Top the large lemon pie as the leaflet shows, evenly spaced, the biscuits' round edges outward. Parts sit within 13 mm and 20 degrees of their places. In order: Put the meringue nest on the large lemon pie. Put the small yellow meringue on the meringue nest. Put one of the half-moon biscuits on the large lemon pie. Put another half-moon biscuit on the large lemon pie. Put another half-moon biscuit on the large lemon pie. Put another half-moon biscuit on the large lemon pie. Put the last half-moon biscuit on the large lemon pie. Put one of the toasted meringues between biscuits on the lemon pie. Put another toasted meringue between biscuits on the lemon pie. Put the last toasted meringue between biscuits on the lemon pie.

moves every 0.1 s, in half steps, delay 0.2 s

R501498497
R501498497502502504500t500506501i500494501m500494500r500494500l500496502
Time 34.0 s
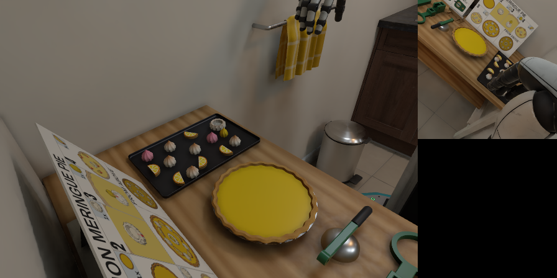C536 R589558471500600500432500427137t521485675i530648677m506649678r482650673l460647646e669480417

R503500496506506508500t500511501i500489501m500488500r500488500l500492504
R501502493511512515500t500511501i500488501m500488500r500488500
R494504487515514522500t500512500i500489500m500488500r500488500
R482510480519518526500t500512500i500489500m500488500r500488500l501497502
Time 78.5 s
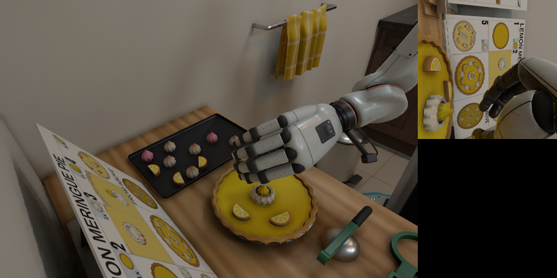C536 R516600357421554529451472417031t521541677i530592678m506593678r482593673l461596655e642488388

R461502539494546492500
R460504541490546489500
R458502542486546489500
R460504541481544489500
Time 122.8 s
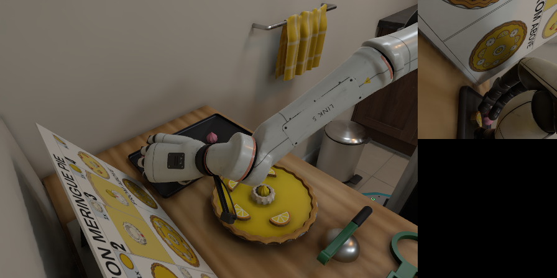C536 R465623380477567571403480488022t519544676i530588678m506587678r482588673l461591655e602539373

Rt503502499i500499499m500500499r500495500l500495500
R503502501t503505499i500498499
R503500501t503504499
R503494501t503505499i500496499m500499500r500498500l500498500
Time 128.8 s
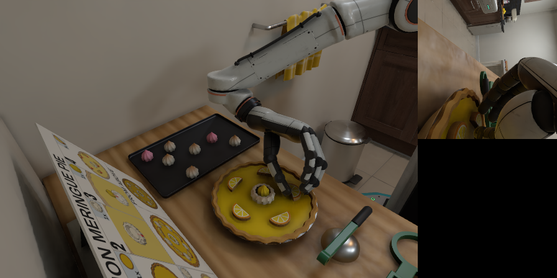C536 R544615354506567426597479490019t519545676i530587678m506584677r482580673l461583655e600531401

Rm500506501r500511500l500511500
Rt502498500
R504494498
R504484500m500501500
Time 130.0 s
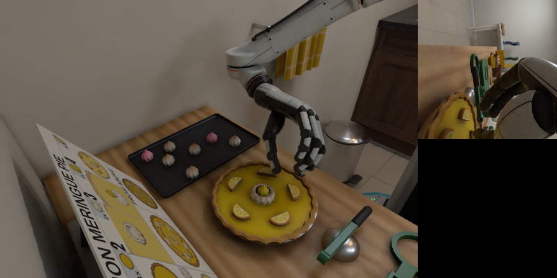C536 R540606362480567428588480457034t521539676i530594678m506594678r482595673l460598655e609516408

R489492543501554502500m500501500
R488494544501554502500
R487496542501556502500
R486496540499556503500
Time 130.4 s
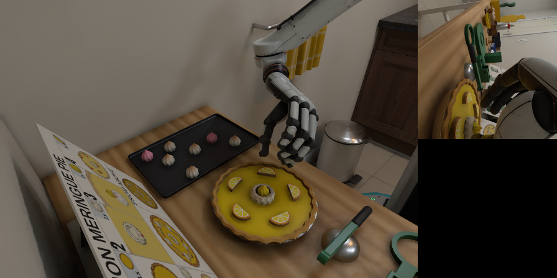C536 R535605372453567442563480425047t521532676i530601678m506601678r482602673l460604655e620504413

R485496538501556502500
R482498537501556502500
R483500535501556502500
R483500535501554502500
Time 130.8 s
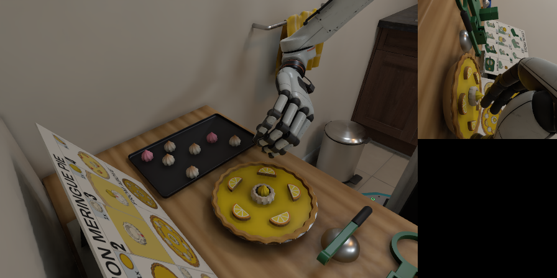C536 R530605383433566468526481405048t521532676i530601678m506601678r482602673l460604655e632495414

R481500535501554502500
R479502534501556502500
R478502533501556502500
R479502530502552504500
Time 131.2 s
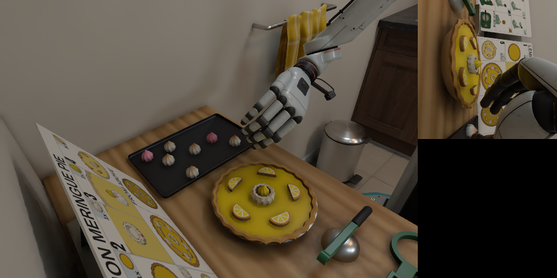C536 R524606394425566502480481404048t521532676i530601678m506601678r482602673l460604655e642488410

R479504530503550501500
R478504528503548501500
R479504526501544502500
R480506523501542502500
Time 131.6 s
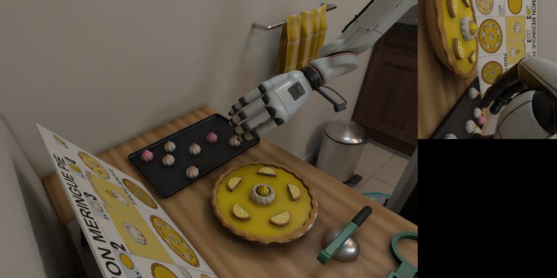C536 R520607402431567527450482415048t521532676i530601678m506601678r482602673l460604655e644487406

R480508523502538504500
R483508519504532503500
R485508516503528501500
R486508509501520502500
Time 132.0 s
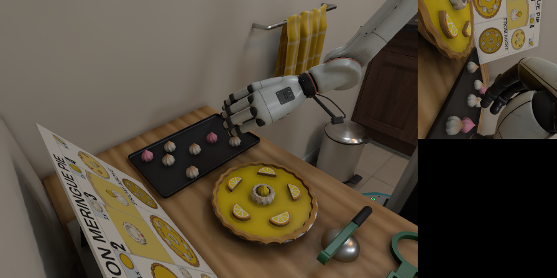C536 R517610409442566547427482434048t521532676i530601678m506601678r482602673l460604655e641488402

R492508506501512502500
hold
R499498498501502502500
hold
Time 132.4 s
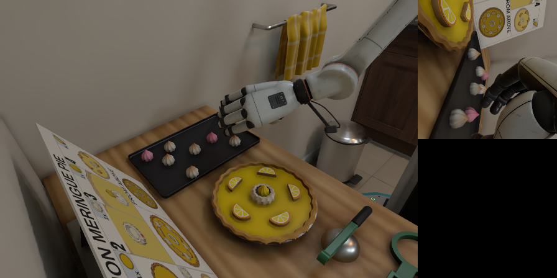C536 R515612412449566555419483445048t521532676i530601678m506601678r482602673l460604655e638490399

R500498500
hold
hold
hold
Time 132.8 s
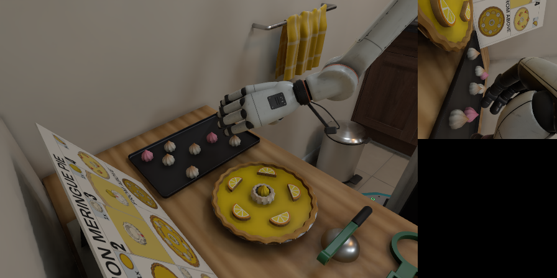C536 R514612412449566555418483445048t521532676i530601678m506601678r482602673l460604655e637490399

R500498500
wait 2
R503514501
R504530500503500501500
R504540500
R502538499t500503500i500497500m500497500r500497500l501497500
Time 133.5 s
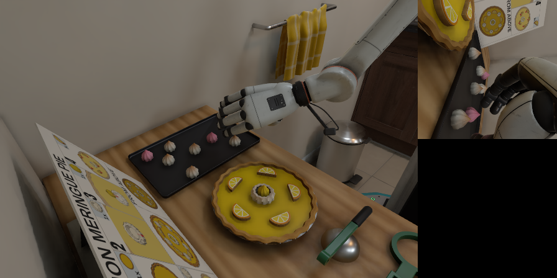C536 R515615412449566556418483445048t521532676i530601678m506601678r482602673l460604655e635491399

R503530501i500498500m500499500
R503522501t500502500m500498500
R503514501t500506500i500494500m500494500r500494500l500494500
R502508499t501511500i500488500m500488500r500489500l500489500
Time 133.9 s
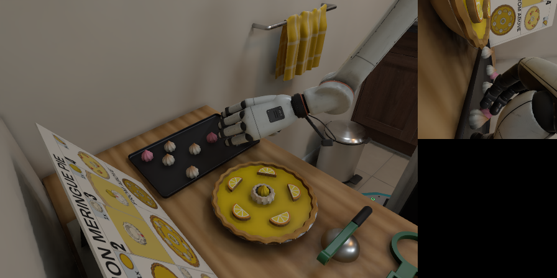C536 R515622412449565556418483445043t522535676i530599678m506599678r482599673l461602655e630494399

Rt502511500i500489500m500489500r500489500l500490500
Rt503503500i500498500m500499500r500494500
Rt504503499i500499499
Rm500503500
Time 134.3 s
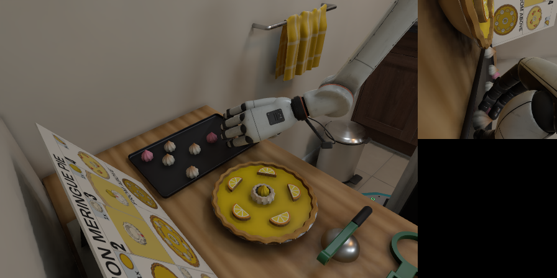C536 R515623412449565556418483445027t518541677i530591679m506588678r482587673l461591655e629495399

Rt504506499i500495499m500497499r500497500l500496500
R502498499
R502494499r500497500
R503488501t503505499m500499500
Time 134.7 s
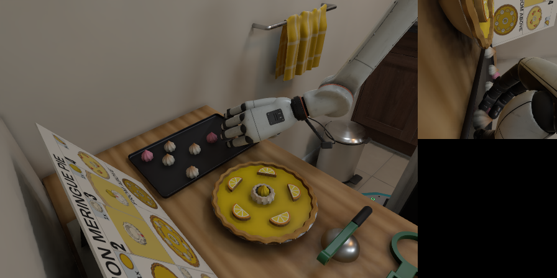C536 R515623412449565556418483445027t518542676i530591678m506589678r482586673l461588655e629495399

R504478498t501504499
R504462489500496500500
R506450475500488500500
R511448453500478500500
